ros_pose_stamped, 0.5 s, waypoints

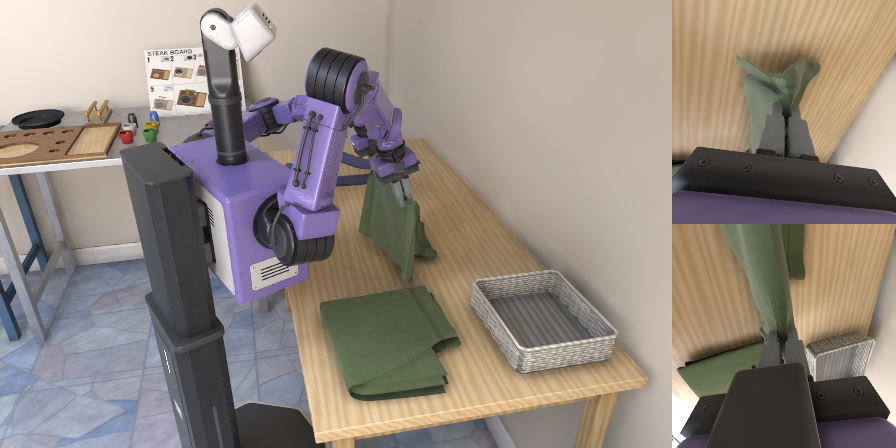R 439 -103 214, 26 -8 -96, 92 -29 27, 10. L 495 65 213, 26 -8 -96, 92 -29 28, 8. Base. Camera -351 -1013 815, 47 73 -49, 83 -55 -2
right_pose: {position: {x: 0.4394, y: -0.1029, z: 0.2137}, orientation: {x: 0.800, y: 0.584, z: 0.081, w: 0.111}}
right_gripper: {position: 0.0099}
left_pose: {position: {x: 0.4950, y: 0.0651, z: 0.2128}, orientation: {x: 0.798, y: 0.586, z: 0.081, w: 0.113}}
left_gripper: {position: 0.0081}
base: {forward: 0.0000, left: 0.0000, turn_left: 0.000}

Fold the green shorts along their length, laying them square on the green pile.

right_pose: {position: {x: 0.4538, y: -0.1101, z: 0.2668}, orientation: {x: 0.732, y: 0.630, z: 0.174, w: 0.194}}
right_gripper: {position: 0.0063}
left_pose: {position: {x: 0.4802, y: 0.0653, z: 0.2662}, orientation: {x: 0.729, y: 0.633, z: 0.175, w: 0.195}}
left_gripper: {position: 0.0063}
